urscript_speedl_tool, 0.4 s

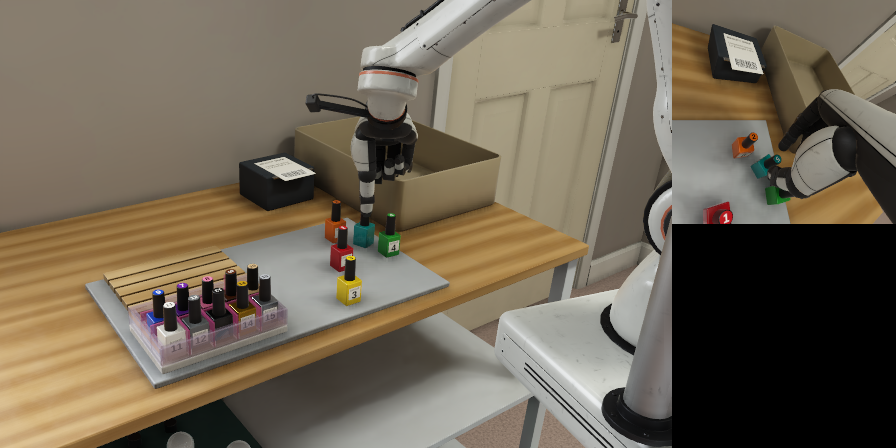R 76 494 1154, 0 100 -1, 7 1 100, 14, tips 21 42 177, 22 94 178, 9 62 105, -14 57 94, -30 55 85. Camera 593, 2 43 90, 100 -4 0

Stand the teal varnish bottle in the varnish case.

speedl(in_tool([0.002, 0.002, 0.023, 0.00, 0.00, 0.00]), a=5)
rq_move(250)
set_thumb([0.001, 0.015, 0.000])
set_index([0.001, -0.013, 0.000])
set_middle([0.000, 0.000, 0.000])
set_ring([0.000, 0.000, 0.000])
set_little([0.000, 0.000, 0.000])
